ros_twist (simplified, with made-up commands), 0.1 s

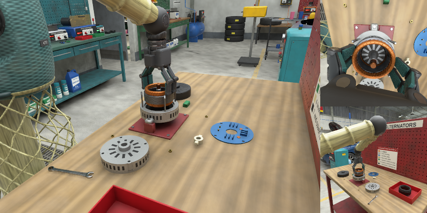R 718 -203 141, 0 -1 -100, 81 -58 0, 99. Camera 802 -954 424, -10 90 -42, 100 9 -4

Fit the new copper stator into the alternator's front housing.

twist: {linear: {x: 0.001, y: 0.004, z: -0.048}, angular: {x: 0.00, y: 0.00, z: 0.40}}
gripper: {position: 0.082}
